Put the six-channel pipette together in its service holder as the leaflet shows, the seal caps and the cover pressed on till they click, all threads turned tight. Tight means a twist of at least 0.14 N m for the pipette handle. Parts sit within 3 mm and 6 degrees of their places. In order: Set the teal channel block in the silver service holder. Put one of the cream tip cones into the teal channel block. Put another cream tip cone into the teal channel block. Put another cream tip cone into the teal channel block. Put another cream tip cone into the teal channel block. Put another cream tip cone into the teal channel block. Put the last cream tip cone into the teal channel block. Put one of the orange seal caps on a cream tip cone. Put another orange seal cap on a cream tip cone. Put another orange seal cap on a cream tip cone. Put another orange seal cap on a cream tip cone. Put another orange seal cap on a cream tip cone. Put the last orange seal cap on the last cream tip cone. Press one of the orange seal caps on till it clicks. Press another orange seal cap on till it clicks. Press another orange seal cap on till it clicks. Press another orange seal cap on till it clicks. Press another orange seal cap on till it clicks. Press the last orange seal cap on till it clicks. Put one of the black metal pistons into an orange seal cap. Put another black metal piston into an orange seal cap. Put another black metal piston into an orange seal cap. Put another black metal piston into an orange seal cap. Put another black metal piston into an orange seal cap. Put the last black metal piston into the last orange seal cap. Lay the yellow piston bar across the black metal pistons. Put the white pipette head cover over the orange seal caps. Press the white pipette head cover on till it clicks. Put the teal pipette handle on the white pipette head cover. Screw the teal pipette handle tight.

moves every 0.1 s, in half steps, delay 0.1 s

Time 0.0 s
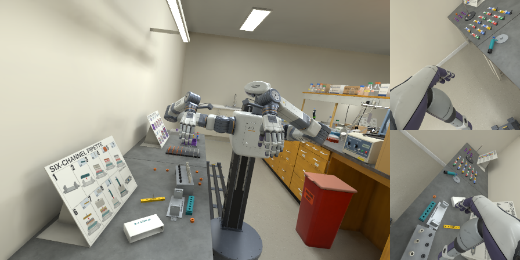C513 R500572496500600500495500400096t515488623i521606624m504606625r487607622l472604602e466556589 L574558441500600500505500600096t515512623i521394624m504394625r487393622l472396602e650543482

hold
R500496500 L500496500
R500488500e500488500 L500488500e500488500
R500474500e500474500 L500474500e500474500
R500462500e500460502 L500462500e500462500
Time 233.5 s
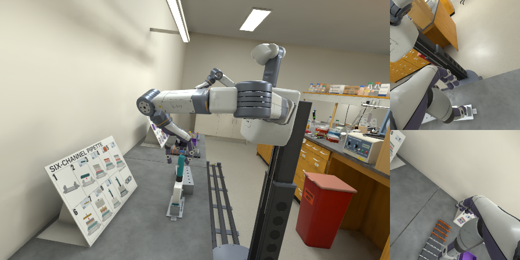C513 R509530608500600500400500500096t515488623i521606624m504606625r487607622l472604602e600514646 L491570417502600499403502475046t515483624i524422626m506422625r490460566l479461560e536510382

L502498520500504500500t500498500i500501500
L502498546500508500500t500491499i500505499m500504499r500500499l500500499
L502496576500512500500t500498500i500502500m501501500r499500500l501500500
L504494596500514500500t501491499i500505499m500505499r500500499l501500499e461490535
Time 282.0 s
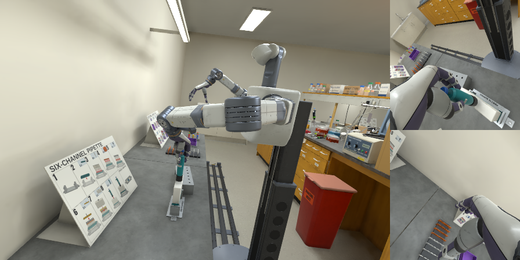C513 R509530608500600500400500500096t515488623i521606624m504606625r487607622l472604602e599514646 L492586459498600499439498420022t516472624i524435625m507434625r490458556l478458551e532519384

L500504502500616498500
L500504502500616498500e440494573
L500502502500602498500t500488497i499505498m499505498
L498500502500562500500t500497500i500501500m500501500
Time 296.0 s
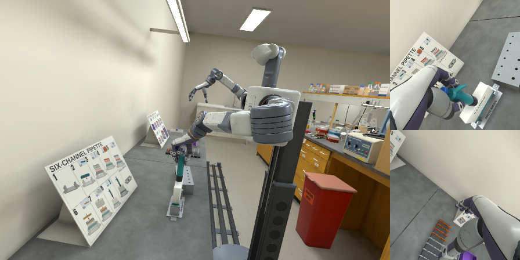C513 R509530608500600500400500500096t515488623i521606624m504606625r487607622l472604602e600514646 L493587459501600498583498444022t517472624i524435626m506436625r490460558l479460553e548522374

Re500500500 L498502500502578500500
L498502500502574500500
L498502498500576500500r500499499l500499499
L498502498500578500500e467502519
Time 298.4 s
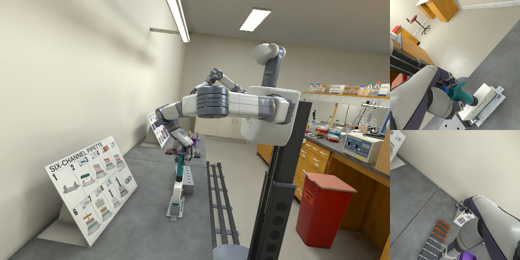C513 R509530608500600500400500500096t515488623i521606624m504606625r487607622l472604602e599514646 L492587459499600501405499532021t519472624i525435625m506437625r489457556l478458551e512516407

L500502500500510500500
L500502500500510500500
L500502500500510500500
L500502500500510500500
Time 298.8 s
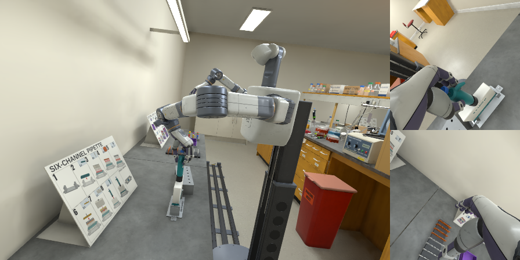C513 R509530608500600500400500500096t515488623i521606624m504606625r487607622l472604602e599514646 L493587459499600501407499538021t518472624i525435625m506437625r489457556l478458551e512516407

L500500500500510500500
L500500500500510500500t491480493
L500502500500510500500
L500500500500500500500
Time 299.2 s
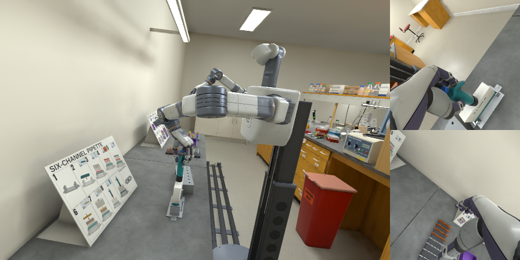C513 R509530608500600500400500500096t515488623i521606624m504606625r487607622l472604602e599514646 L493587459500600502410499544020t518472624i525435625m506437625r489457556l478458551e512516408

Lt490480493m501507498
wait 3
Lt494483495i498511497m500506498
L500498500t496492498i499505499m500503499
Lt500501500i500499500m500499500
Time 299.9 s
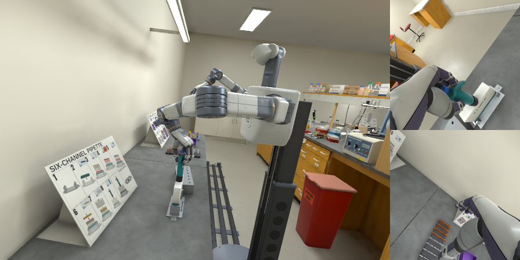C513 R509530608500600500400500500096t515488623i521606624m504606625r487607622l472604602e599514646 L493587459500600502409499542022t517473624i525435626m506437625r489457556l478458551e512516408

L500494500t500502500i500498500m500497500
L500472500t500504500i500496500m500495500
L500448500t499511500i500488500m500487500r500501502l500501501
L500426500t498510500i499490500r500502506l501502505e506460496
L500420496t498506500m500493500r500501504l501501504e510436497
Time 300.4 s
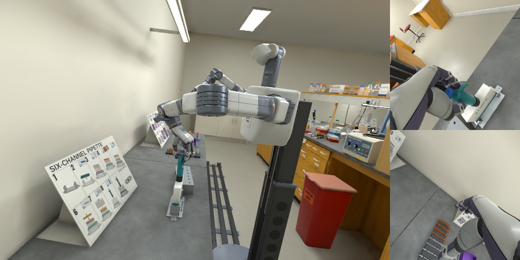C513 R509530608500600500400500500096t515488623i521606624m504606625r487607622l472604602e599514646 L493582459500600502409499542034t517478624i525429626m506430625r490457556l478458551e512514407

L499432482500494500500r501503504l501502504e517440487
L499454462500486500500r501502504l501502503e526468468
L498480430500476498500l501501503e538494445
L496498404500468498500r500500502e549504432
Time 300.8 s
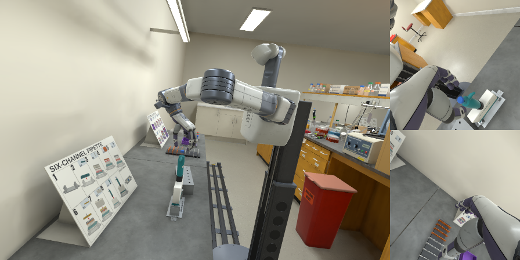C513 R509530608500600500400500500096t515488623i521606624m504606625r487607622l472604602e599514646 L492568456499600502408499539046t516484624i524423626m506423625r490460562l479461557e516504404

L493506388500464500500r499500502e555510429
L493508388500462500500l500500501e557512433
L495508392500464500500r500499501e556512441
L496506400498466500500e552512450
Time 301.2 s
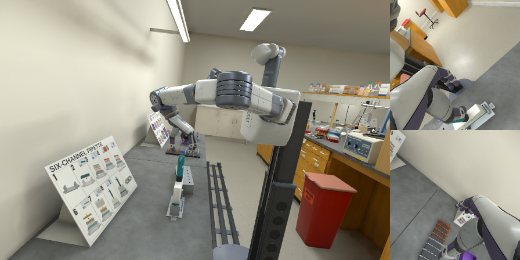C513 R509530608500600500400500500096t515488623i521606624m504606625r487607622l472604602e599514646 L492569435499600502401499516046t515484624i524423626m506423625r490461565l479461559e526506390

L497504418498472500500e543506462
L499504442498480500500
L498504470500490500500
L499502490
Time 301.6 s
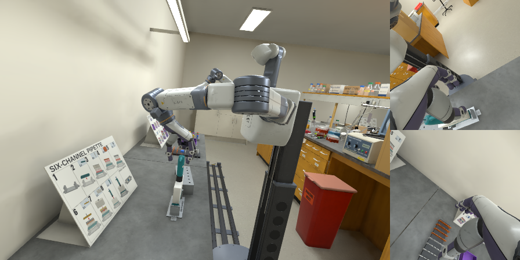C513 R509530608500600500400500500096t515488623i521606624m504606625r487607622l472604602e599514646 L491570418499600501400499496046t515484624i524423626m506423625r490460566l479461559e535507383

hold
hold
hold
hold
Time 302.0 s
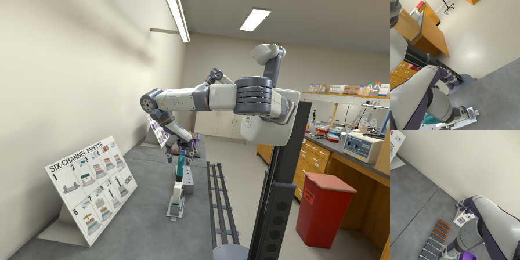C513 R509530608500600500400500500096t515488623i521606624m504606625r487607622l472604602e599514646 L491570417499600502400499494046t515484624i524423626m506423625r490460566l479461559e536508382

hold
hold
hold
hold
